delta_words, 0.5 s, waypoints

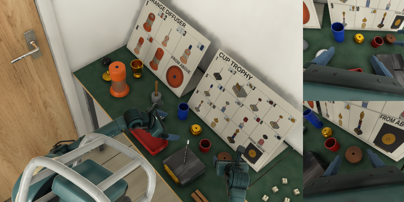R 293 1215 631, 3 69 72, 100 0 -4, 78. L 75 1184 767, 68 68 28, 38 0 -92, 110. Base. Camera 2021, 0 80 60, 100 0 0

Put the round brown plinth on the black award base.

R left 1 down 26 away 19 L right 0 B500500500
